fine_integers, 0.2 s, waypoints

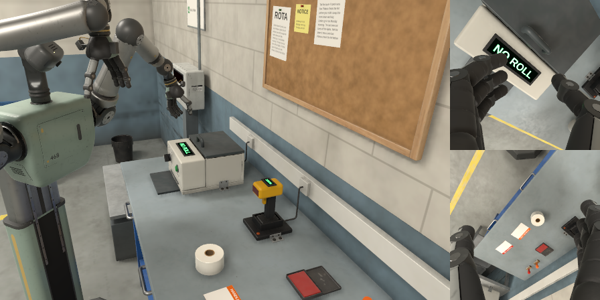R 361 -13 617, 0 0 -100, 0 100 0, 126, tips 0 -75 145, 23 74 147, 0 74 147, -23 74 147. L 253 598 353, 25 19 -95, 96 -13 23, 56, tips 0 44 145, 23 -30 147, 0 -30 147, -23 -30 147. Camera 1097 -806 858, -37 84 -40, 91 41 1
36095,-1333,61725,14,-31397,24,12610,0,-7531,14509,2303,7363,14674,0,7363,14674,-2303,7363,14674,25343,59808,35308,22936,20509,5010,5584,0,4361,14529,2303,-2993,14697,0,-2993,14697,-2303,-2992,14696

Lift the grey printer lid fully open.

36128,-1148,61717,15,-31401,23,12610,0,-7528,14510,2303,7360,14675,0,7360,14675,-2303,7360,14675,28056,61041,31308,16253,24861,6477,4116,0,3429,14531,2303,-2644,14689,0,-2644,14689,-2303,-2644,14689
